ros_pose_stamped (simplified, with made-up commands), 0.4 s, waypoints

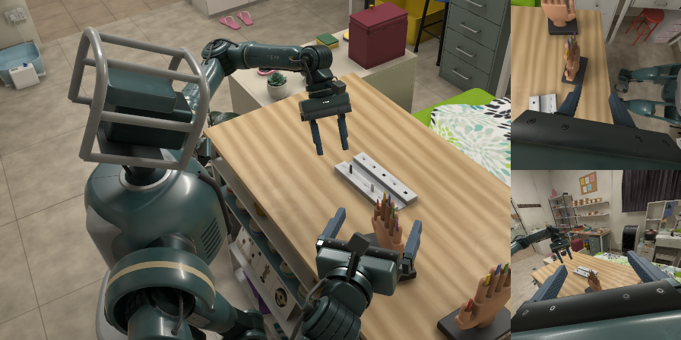R 411 -196 1241, 50 86 -7, 86 -49 13, 110. L 412 208 1066, 8 -58 -81, -99 -13 -1, 50. Base. Camera 242 -760 1878, -1 75 -66, 99 -7 -10
right_pose: {position: {x: 0.4113, y: -0.1956, z: 1.2410}, orientation: {x: -0.609, y: -0.405, z: -0.612, w: 0.302}}
right_gripper: {position: 0.1100}
left_pose: {position: {x: 0.4117, y: 0.2085, z: 1.0657}, orientation: {x: 0.716, y: -0.627, z: 0.233, w: 0.200}}
left_gripper: {position: 0.0501}
base: {forward: 0.0000, left: 0.0000, turn_left: 0.000}

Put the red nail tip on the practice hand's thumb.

finished: true
